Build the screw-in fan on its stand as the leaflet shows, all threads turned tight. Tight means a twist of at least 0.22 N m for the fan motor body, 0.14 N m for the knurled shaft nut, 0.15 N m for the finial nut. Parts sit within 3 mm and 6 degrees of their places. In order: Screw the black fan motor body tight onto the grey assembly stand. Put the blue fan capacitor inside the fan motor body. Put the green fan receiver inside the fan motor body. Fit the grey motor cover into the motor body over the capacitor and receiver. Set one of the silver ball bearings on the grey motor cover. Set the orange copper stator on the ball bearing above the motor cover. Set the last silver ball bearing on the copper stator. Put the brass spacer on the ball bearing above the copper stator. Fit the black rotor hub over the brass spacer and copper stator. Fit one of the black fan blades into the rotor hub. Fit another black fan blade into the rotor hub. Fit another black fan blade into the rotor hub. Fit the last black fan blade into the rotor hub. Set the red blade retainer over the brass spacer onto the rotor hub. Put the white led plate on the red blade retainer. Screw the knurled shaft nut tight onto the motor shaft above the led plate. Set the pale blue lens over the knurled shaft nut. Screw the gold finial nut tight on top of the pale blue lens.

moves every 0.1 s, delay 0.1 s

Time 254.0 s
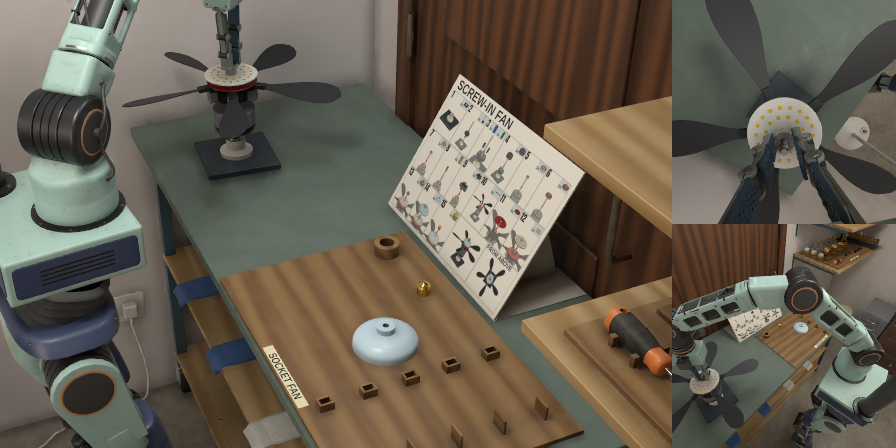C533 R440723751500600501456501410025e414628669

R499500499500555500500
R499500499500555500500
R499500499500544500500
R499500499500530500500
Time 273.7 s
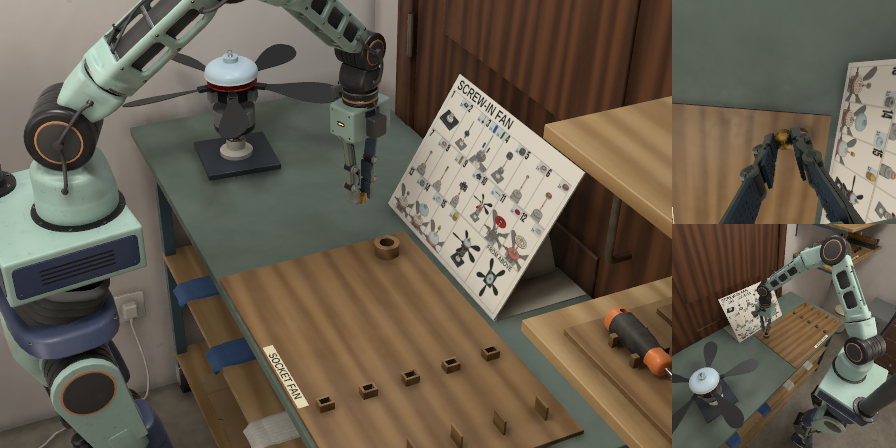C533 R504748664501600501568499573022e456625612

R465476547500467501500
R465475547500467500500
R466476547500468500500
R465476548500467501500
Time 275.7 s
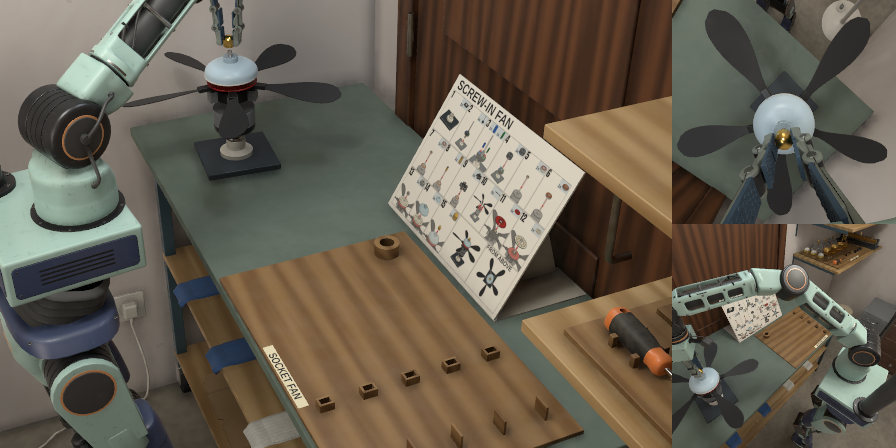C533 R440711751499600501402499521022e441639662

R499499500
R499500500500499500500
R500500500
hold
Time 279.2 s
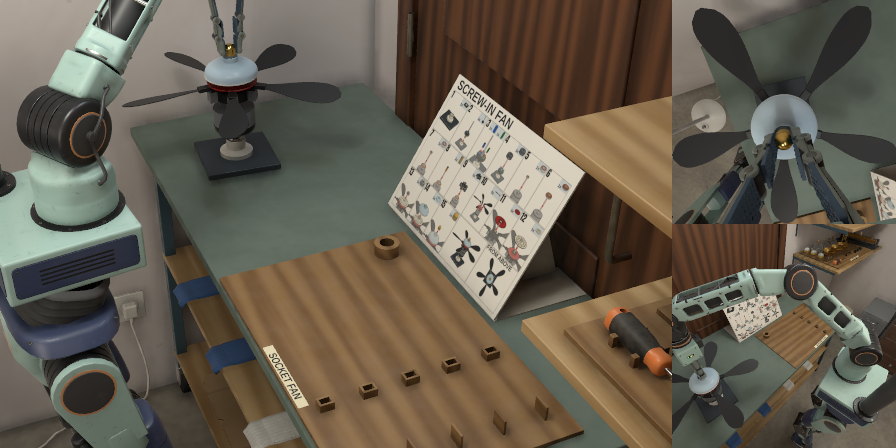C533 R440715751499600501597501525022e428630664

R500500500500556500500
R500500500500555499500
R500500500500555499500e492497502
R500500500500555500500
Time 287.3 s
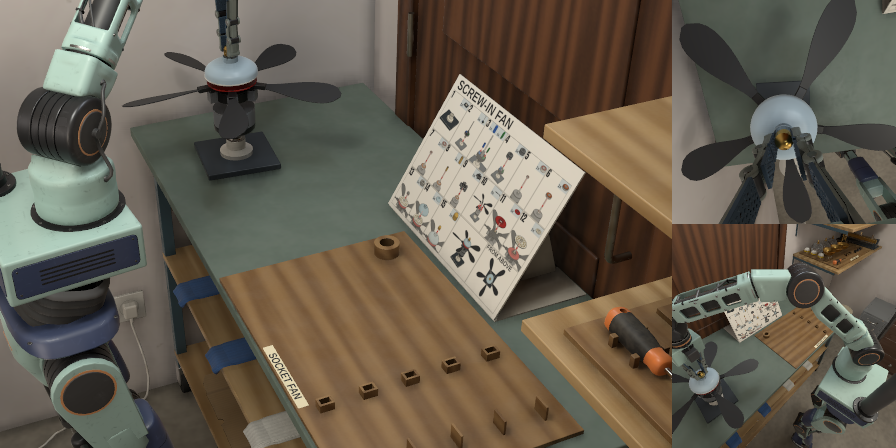C533 R440715751500600501541501409022e417627667

R499500500500553500500
R499500500500554500500
R499500500500553500500
R499500500500554500500
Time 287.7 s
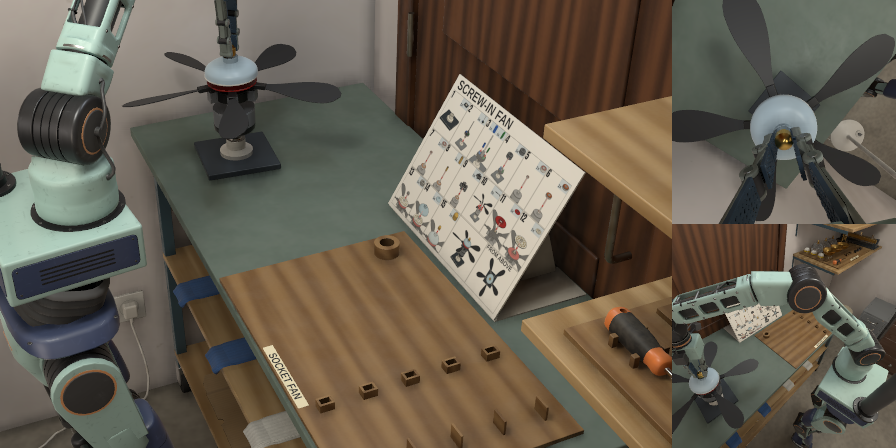C533 R440715751500600501461501408022e413626668

R499500500500553500500
R499500500500553500500
R499500500500553500500
R499500500500554500500
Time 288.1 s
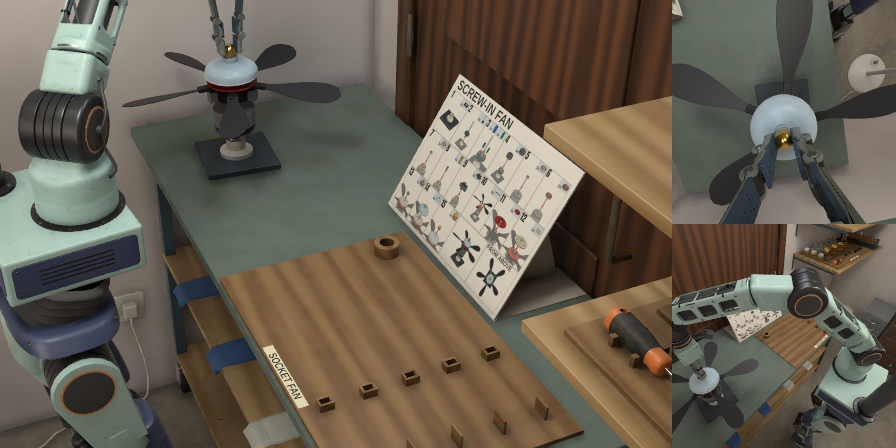C533 R440715751500600501406500465022e408627670

R499500500500547500500
R499500500500526500500
R499500500500508500500
hold
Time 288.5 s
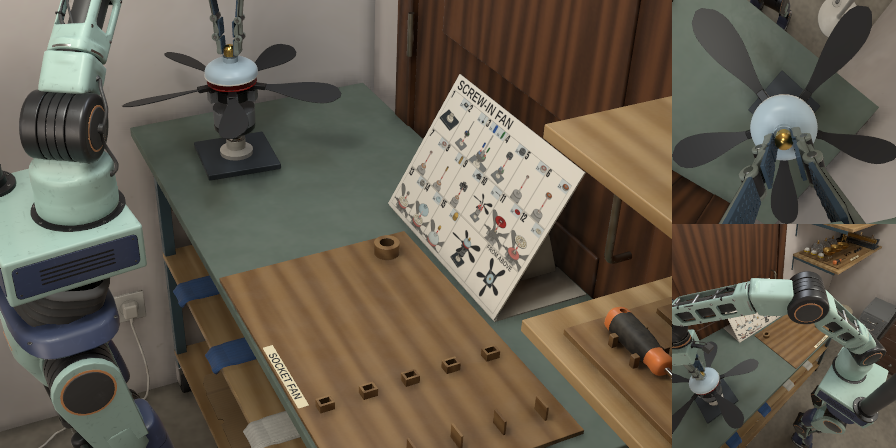C533 R440715751500600501404500528022e405627671

hold
R499500500500499500513
hold
hold
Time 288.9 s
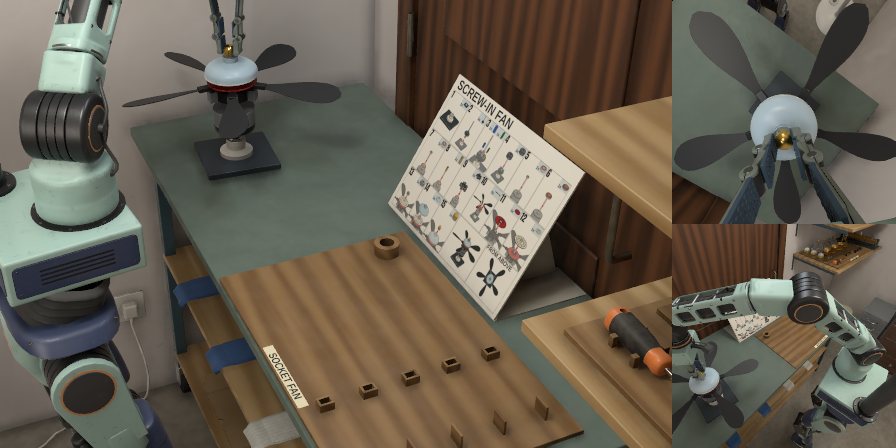C533 R440715751500600501404500529024e404627671

hold
R502500499500493500500
R501500499500473500500
R500500500500454500500
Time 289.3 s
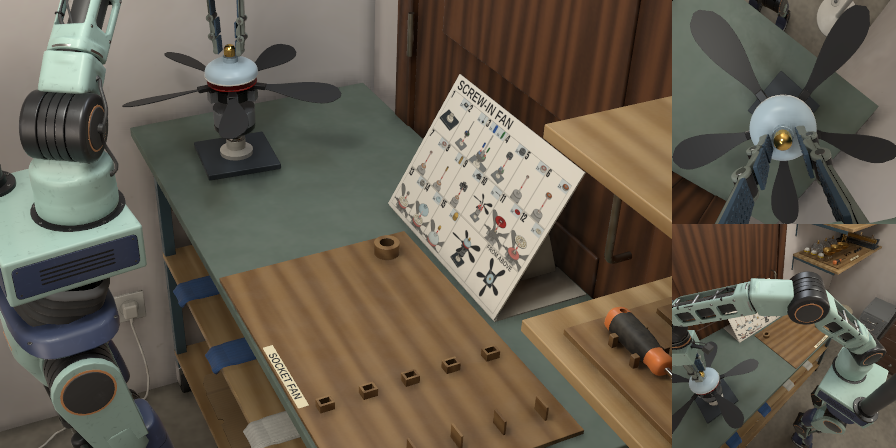C533 R439715751500600501403500525036e405627671

R500500500500447500500
R500500500500446500500
R500500500500447500500
R500500500500446500500e514500496
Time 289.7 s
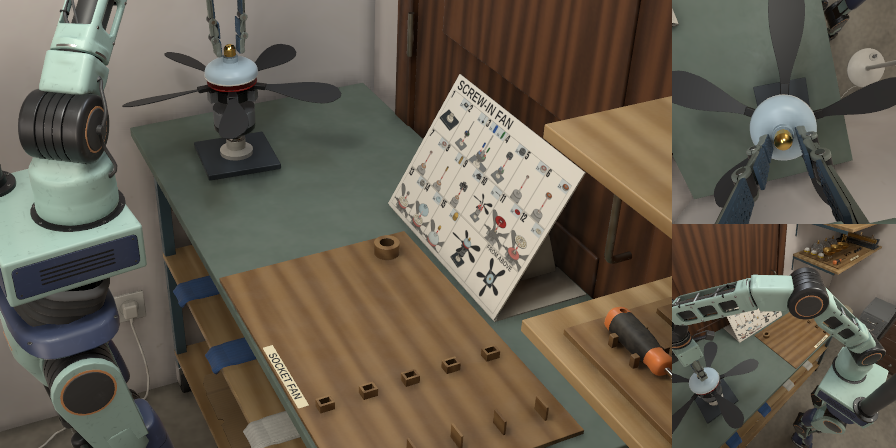C533 R439715751500600501412501453036e409626670

R500500500499447500500
R501500500500447500500
R500500500500447501500
R500500500500447500500
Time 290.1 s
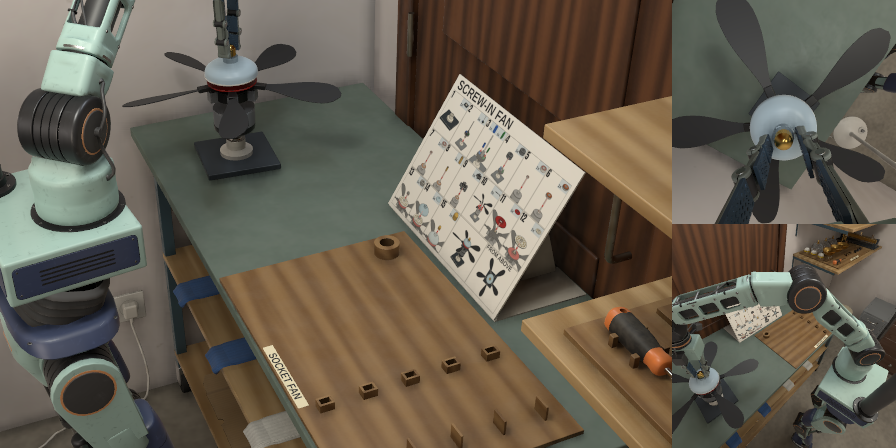C533 R439715751500600501475501403036e414627668

R500500500500446500500
R500500500500446500500
R500500500500447500500
R500501500499446500500
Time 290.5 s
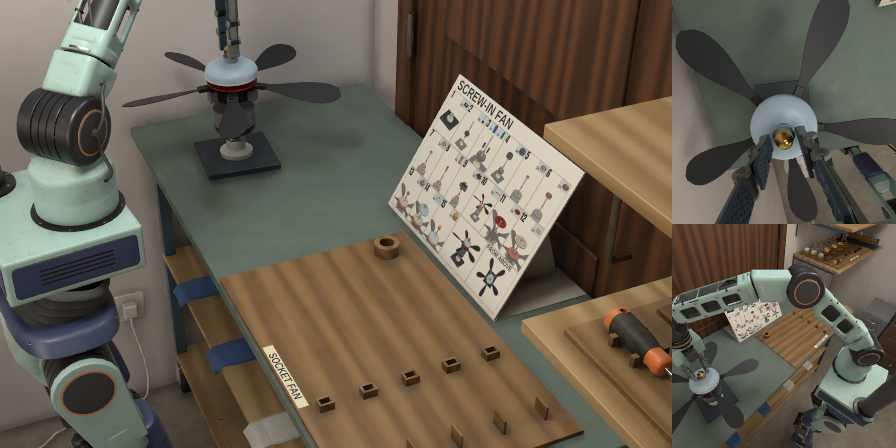C533 R440715751500600501553501415036e418627666

R500501500499446500500
R500500500500446500500
R500499500500447500500
R500499500500446500500
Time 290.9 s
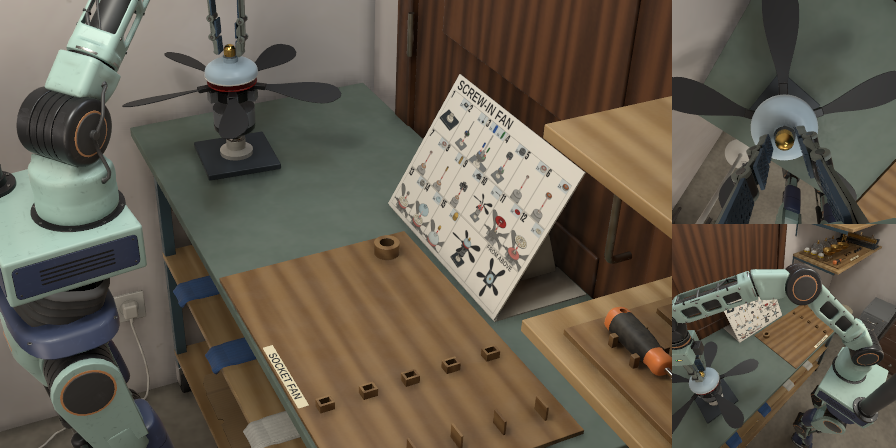C533 R440715751500600501598500481036e423628665

R500500500500446500500
R500501500500447500500
R500501500499446500500
R500500500499448500500e513507498
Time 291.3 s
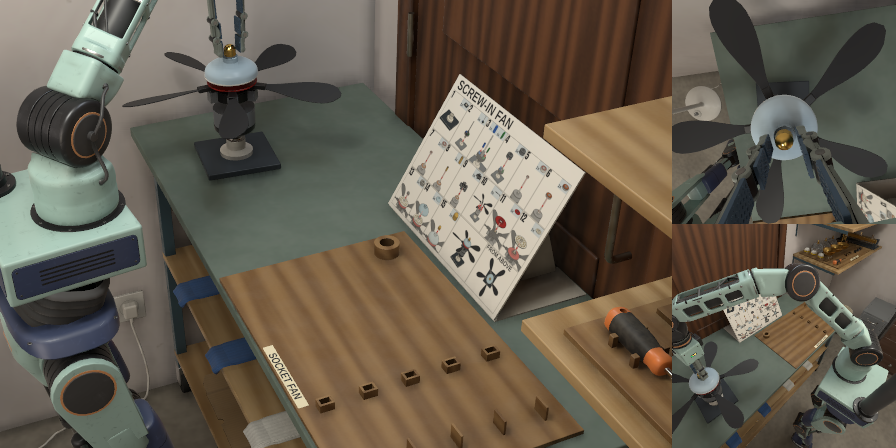C533 R439715751500600501581499559036e427629664

R500500500500447500500
R501500500500447500500
R500500500500447500500
R499500500500453501500
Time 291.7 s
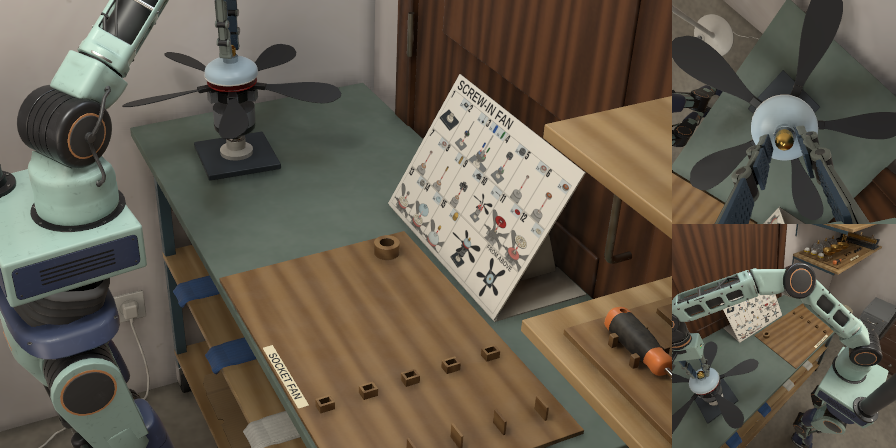C533 R440715751500600501514499599036e432632663

R500500499500473500500
R500500500500492500500
hold
hold
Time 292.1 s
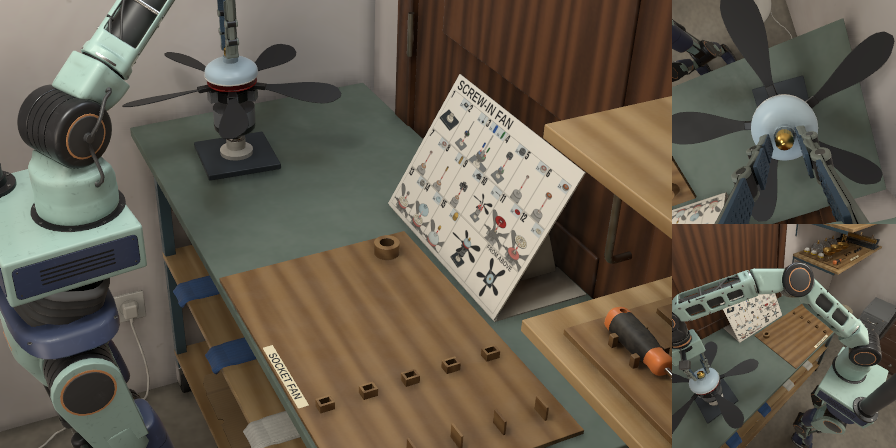C533 R440715751499600501469499595036e434633663

R500500500500500500464
hold
hold
hold
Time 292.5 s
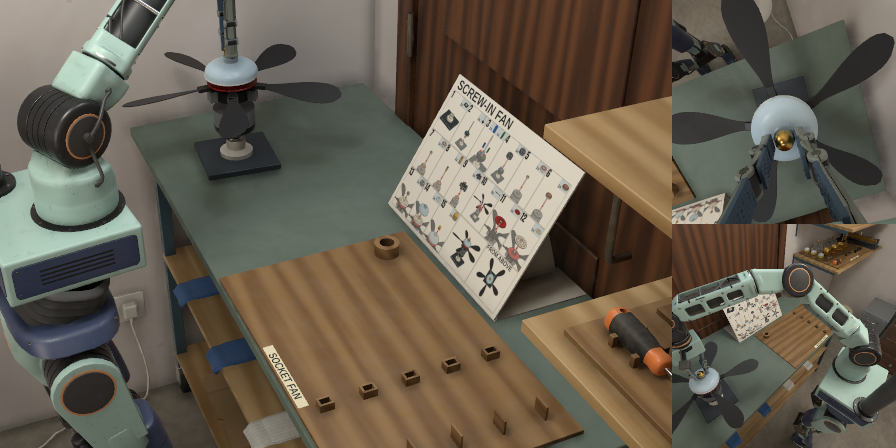C533 R439715751499600501469499595025e434633663

hold
hold
R500500500500507500500
R500500500500528500500
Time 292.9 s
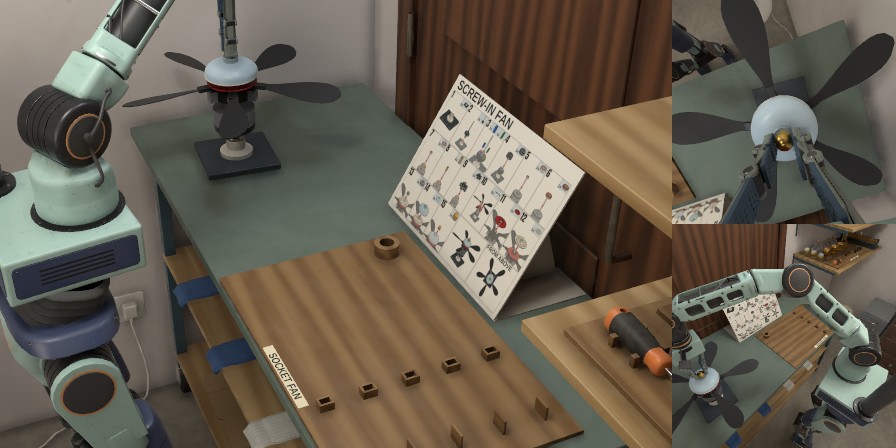C533 R439715751499600501469499595023e434633663

R500500500500546500500
R500500500500552500500
R500500500500554500500
R500500500500553500500
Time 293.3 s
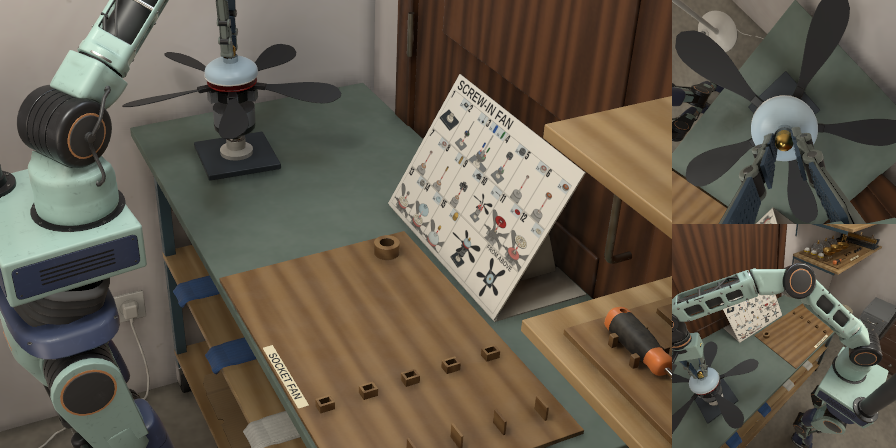C533 R439715751499600501527499596023e431632664

R500500500500553500500
R500500500500554500500
R500500500500554500500
R500500500500554500500e492498502
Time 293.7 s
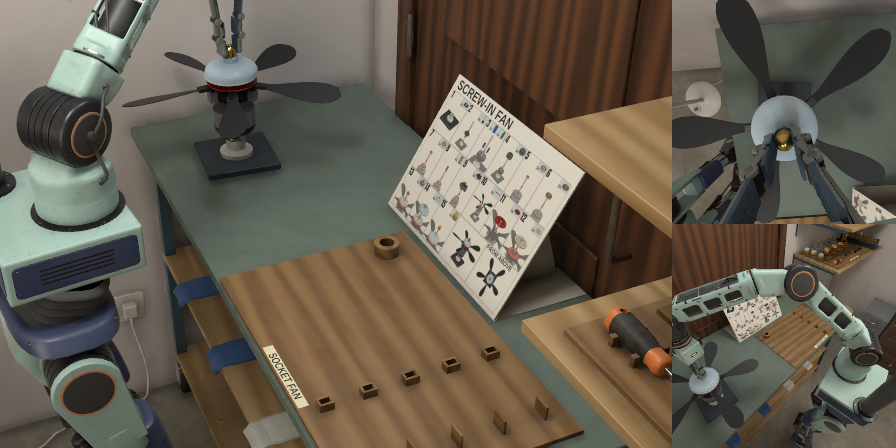C533 R440715751499600501589500546023e426629665

R500500500500554500500
R500500500500554500500
R500500500500553500500
R500500499500553500500
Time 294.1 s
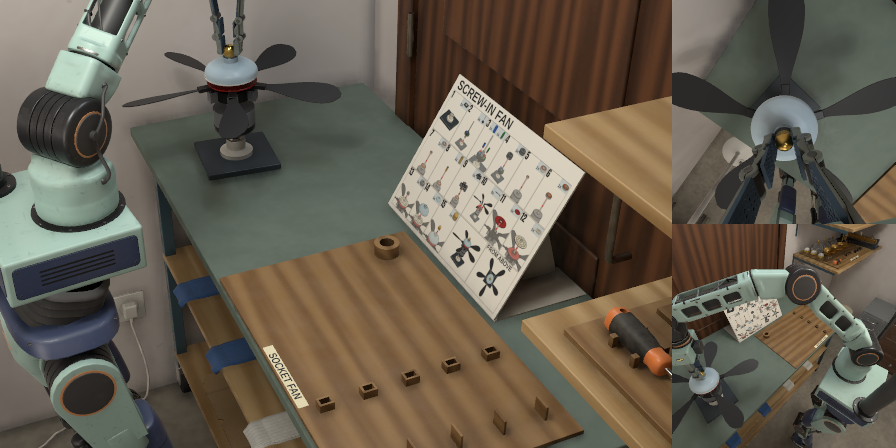C533 R440715751499600501594501466023e422628666

R499500499500553500500
R499500499499554500500
R499500500500554500500
R499500500500553500500
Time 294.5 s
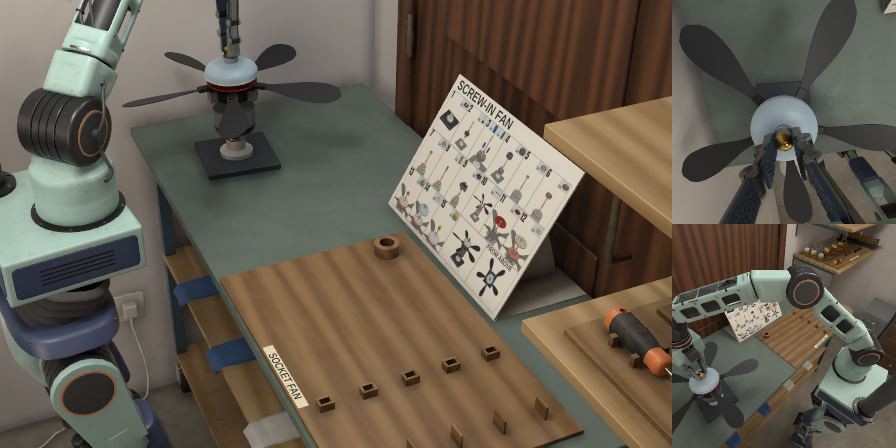C533 R440715751500600501540501408023e418627667

R499500500500553500500
R499500500500553500500
R499500500500553500500
R499500500500554500500
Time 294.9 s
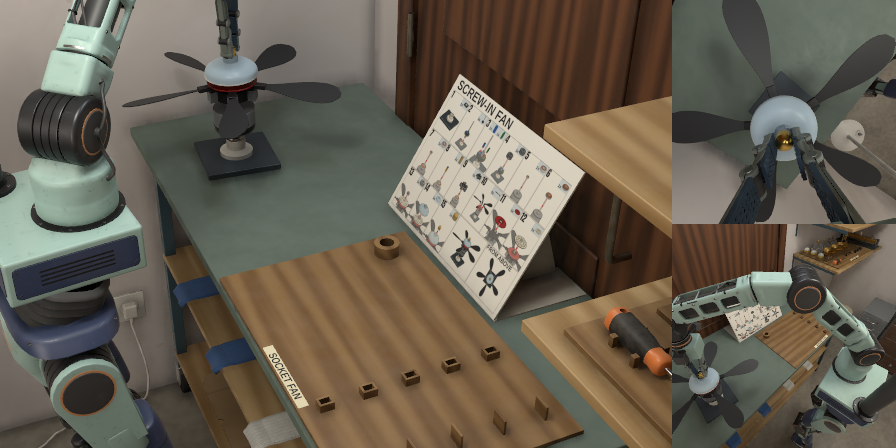C533 R440716751500600501461501408023e413627668

R499500500500554500500
R499500500500554500500
R499500500500553500500
R499500500500553500500
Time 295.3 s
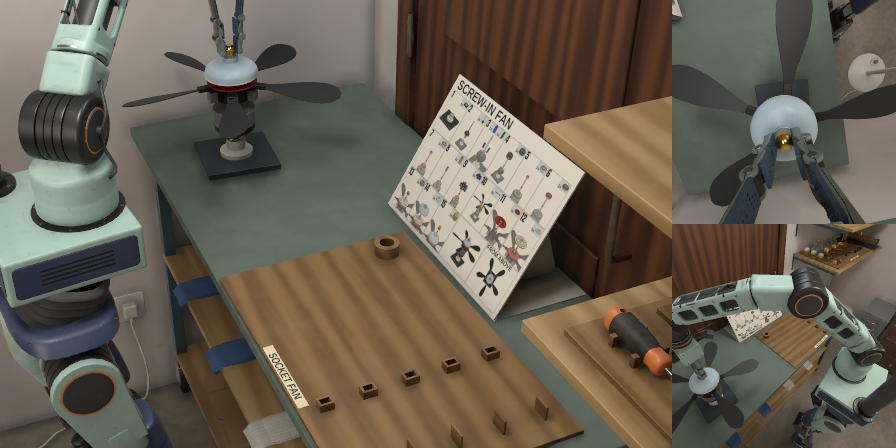C533 R440716751500600501406500466023e408627670

R499500500500547500500
R499500500500526500500
R499500500500509500500
hold
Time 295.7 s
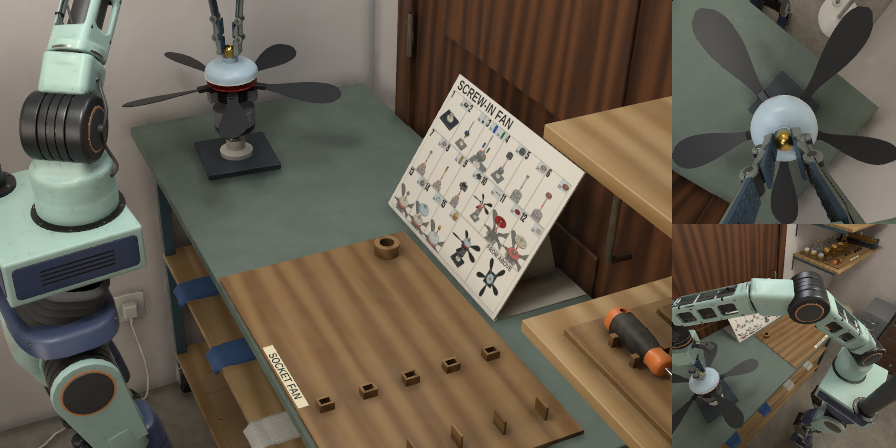C533 R440716751500600501404500528023e404627671

hold
R500500500500499500513
hold
R500500500
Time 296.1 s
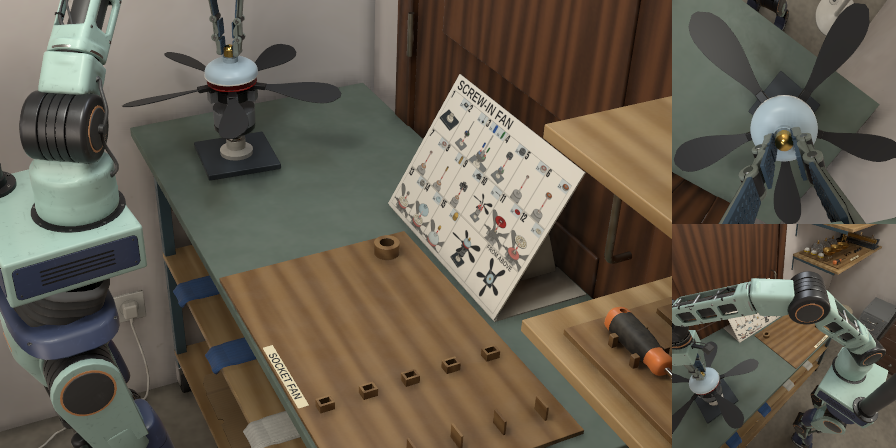C533 R439716751500600501404500529025e404627671

hold
R501500500500493500500
R501501500499473500500e510500498
R500501501499454500500
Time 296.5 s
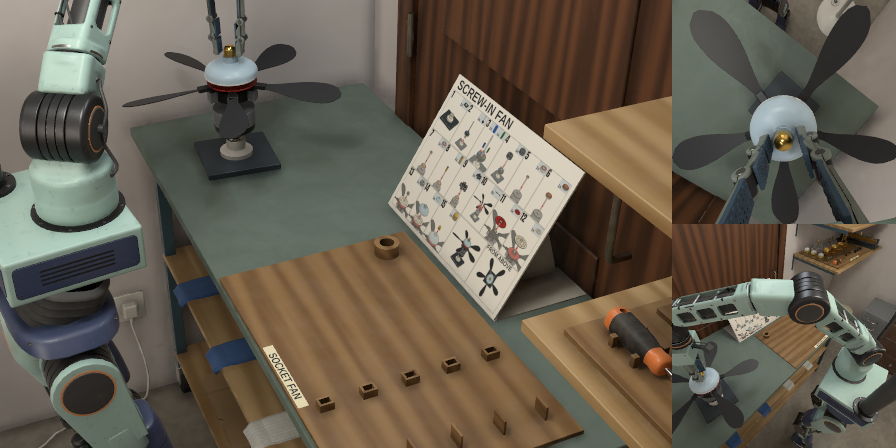C533 R439716751500600501403500525036e404627671

R500500501500448500500
R500500500500446501500
R500500500500446501500
R501500500500446500500
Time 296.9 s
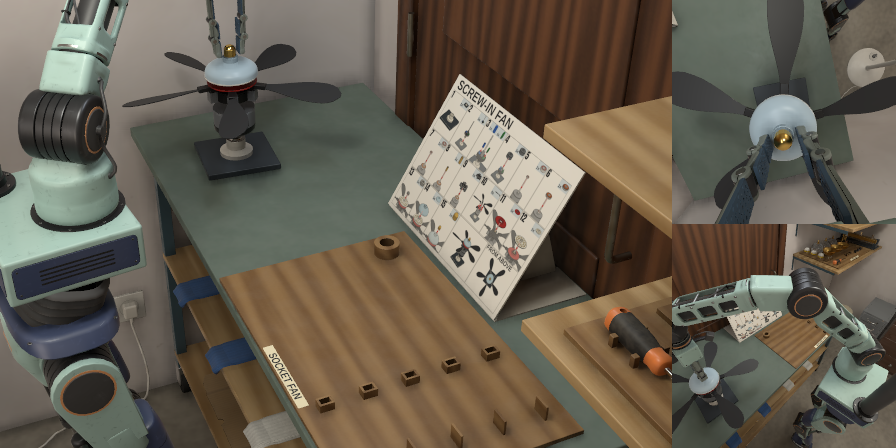C533 R439716751500600500412500453036e410627670

R500500500500446500500
R499500500500446500500
R500500500500446500500
R500500500500447501500
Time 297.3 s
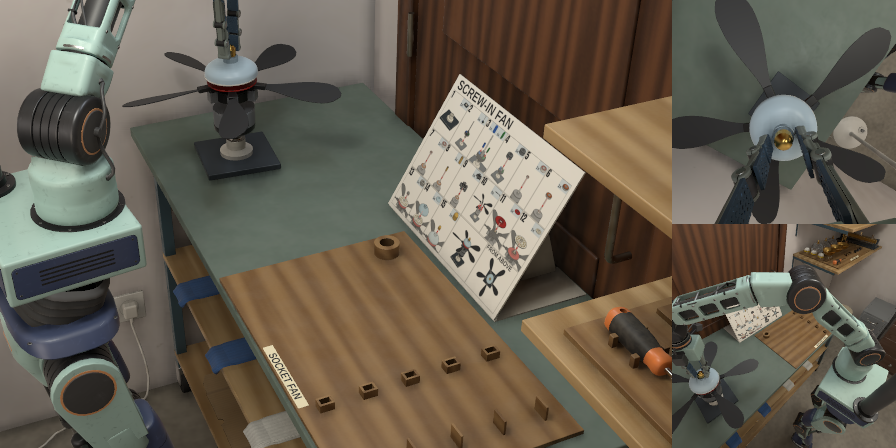C533 R439716751500600501475501403036e414627668

R500500500500446501500
R501500500500446500500
R500500500500447500500
R500500500500446500500
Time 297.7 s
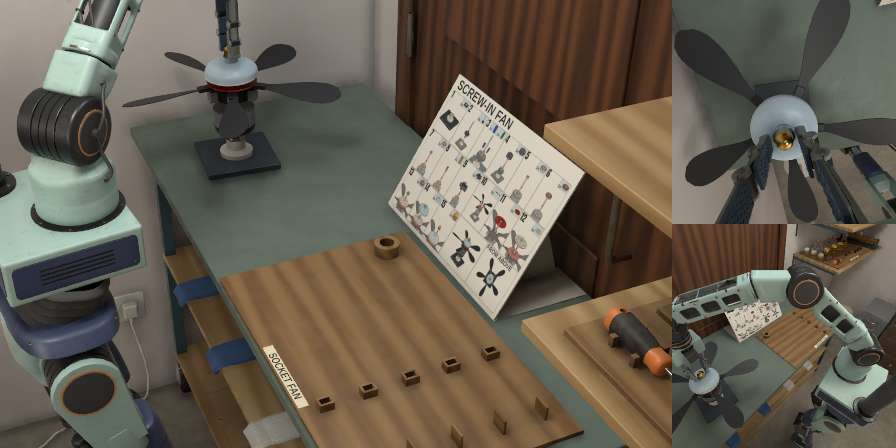C533 R440716751500600501553501415036e418627667

R500500500500447500500
R500500500500447500500
R500500500500446500500
R500500500500447500500
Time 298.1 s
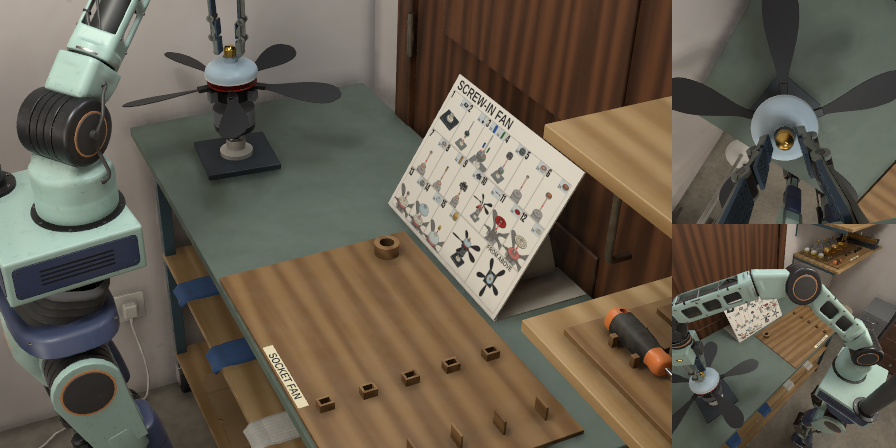C533 R440716751500600501598501481036e423628665

R500500500499447500500
R500500500499446500500
R500500500500446500500
R500500500500446500500e513505496
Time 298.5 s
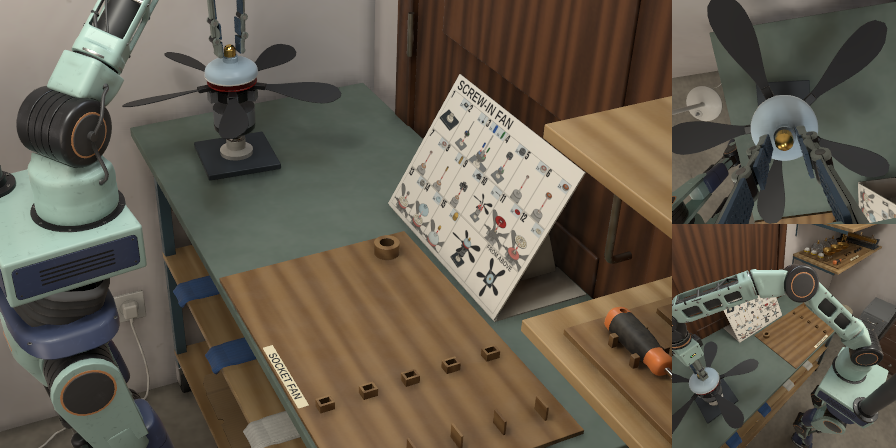C533 R440716751500600500581500558036e427630665

R500500500500448500500
R500501500500447500500
R500500500500447500500
R500500500500453500500
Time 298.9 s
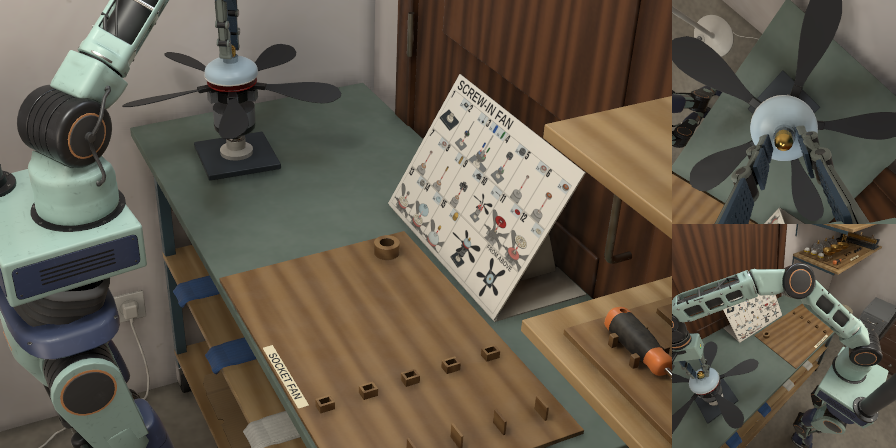C533 R440716751500600501514499599036e432632664

R500500500500473500500
hold
R499500500500499500500
R500500500
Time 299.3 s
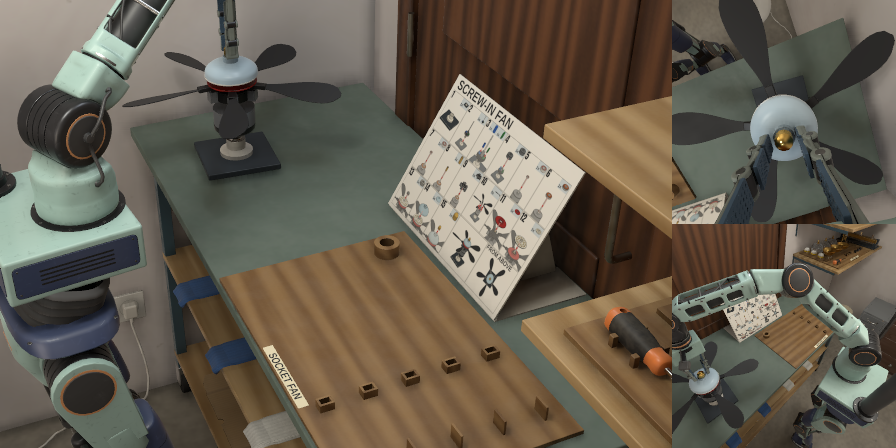C533 R440716751500600501470499595036e434633663

hold
R500500500500500500464
hold
hold
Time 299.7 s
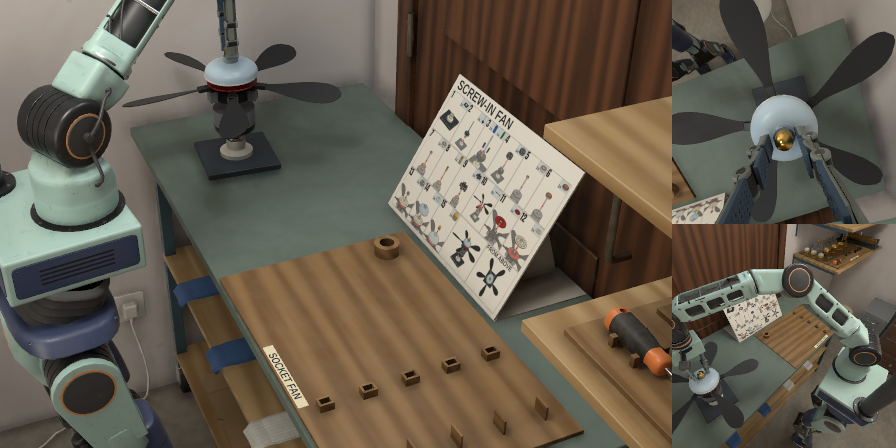C533 R440716751500600501470499595032e434633663

hold
hold
hold
R500500500500507500500
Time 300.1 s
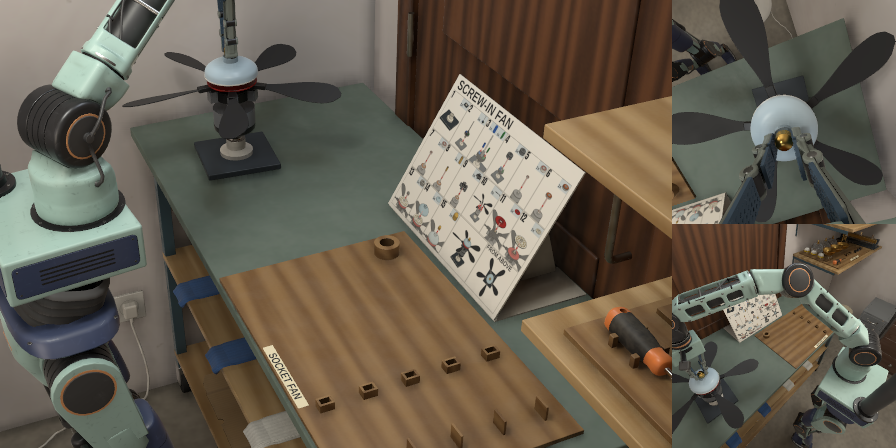C533 R440716751500600501470499595022e434633663

R500500500500528500500
R500500500500546500500
R500500500500552500500
R500500500500553500500
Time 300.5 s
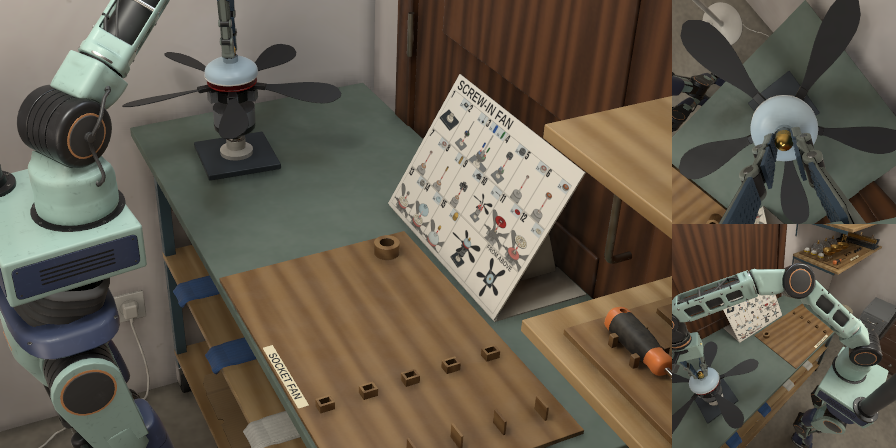C533 R440716751500600501518499598022e432632664

R500500500500554500500
R500500500500553500500
R500500500500553500500
R500500500500554500500e492497501
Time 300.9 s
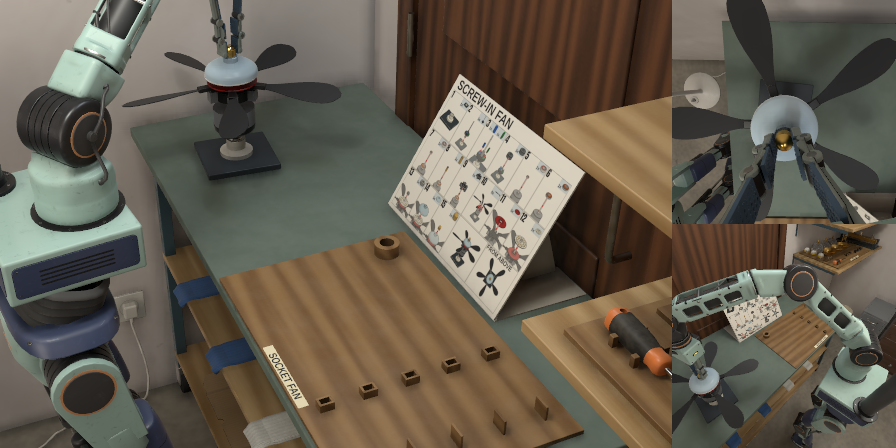C533 R440716751499600501584500555022e428630665

R500500500500554500500
R500500500500554500500
R500500500500554499500
R500500500500553500500
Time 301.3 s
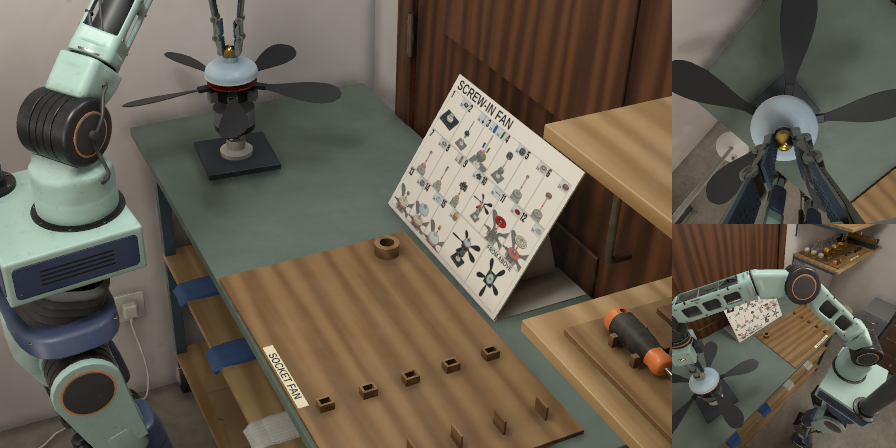C533 R440716751499600501597501476022e424629665

R500500500500552500500
R499500500500553500500
R499500500500554500500
R499500500500553500500
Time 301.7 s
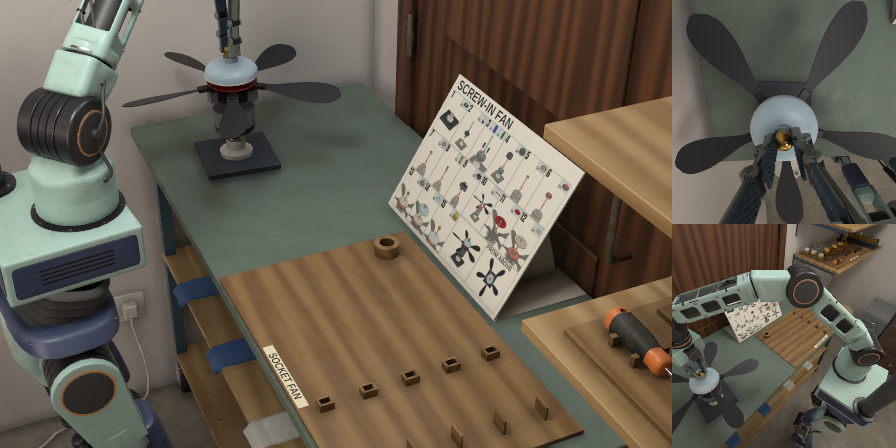C533 R440716751500600501550501413022e419627667

R499500500500554500500
R499500500500553500500
R499500500500554500500
R499500500500554500500
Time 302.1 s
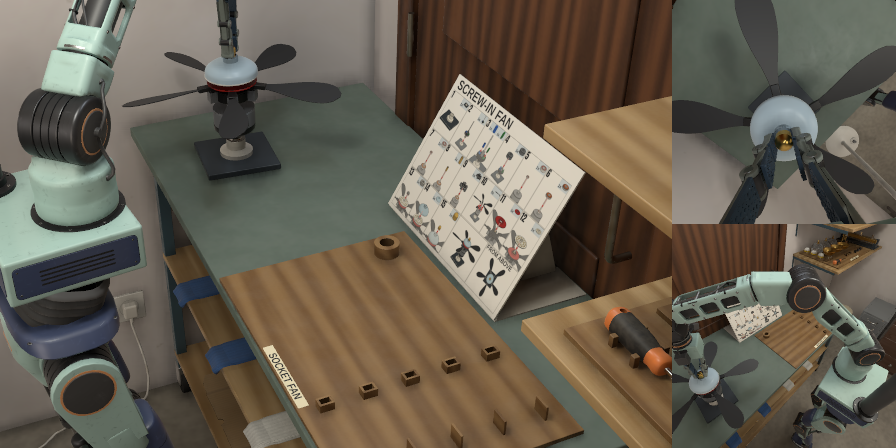C533 R440716751500600501470501404022e414627668

R499500500499553500500
R499500500499554500500
R499500500500553500500
R499500500500554500500
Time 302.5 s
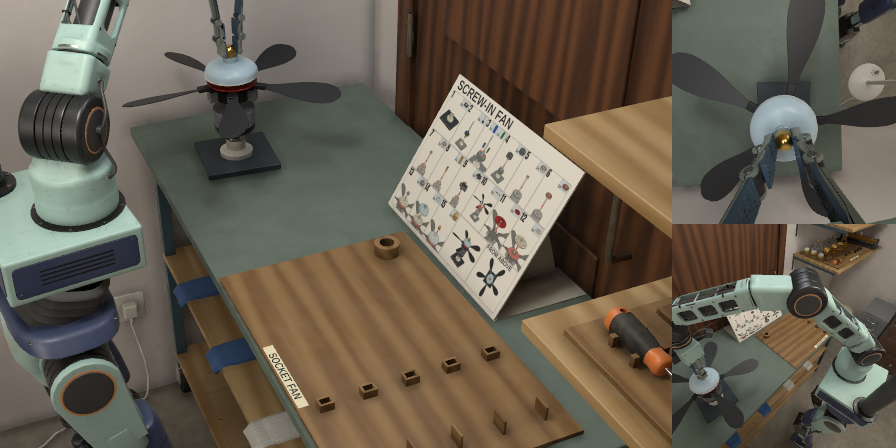C533 R440716751500600501410500456022e409627670

R499500500500553500500e493501503
R499500500500547500500
R499500500500527500500
hold
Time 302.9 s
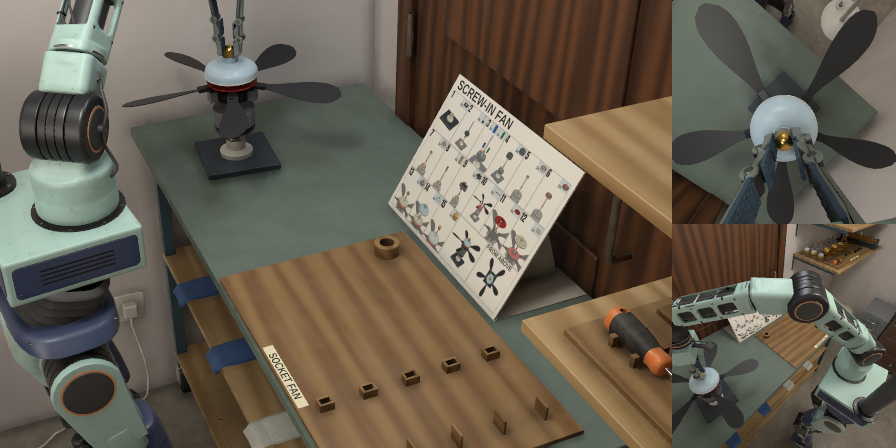C533 R440716751500600501403500526022e406627671

hold
R499500500500499500513
hold
hold
